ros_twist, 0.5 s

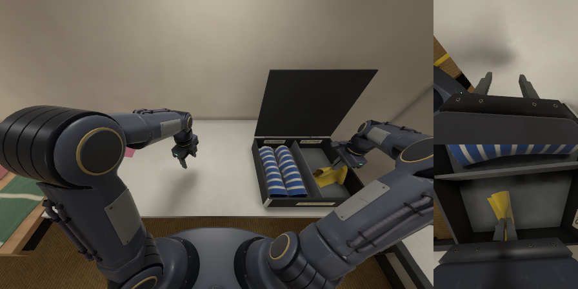R 414 -549 113, 0 1 -100, 100 1 0, 4. L 425 123 151, 0 0 -100, 87 -49 0, 60. Base. Head 0 49. Camera 51 -2 686, 66 0 -75, 0 -100 0

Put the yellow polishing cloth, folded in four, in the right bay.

right_twist: {linear: {x: 0.087, y: 0.000, z: -0.062}, angular: {x: 0.00, y: 0.00, z: 0.00}}
right_gripper: {position: 0.006}
left_twist: {linear: {x: 0.000, y: 0.000, z: 0.000}, angular: {x: 0.00, y: 0.00, z: 0.00}}
left_gripper: {position: 0.060}
cmd_vel: {linear: {x: 0.000, y: 0.000}, angular: {z: 0.000}}
head: {pan: 0.00, tilt: 0.00}
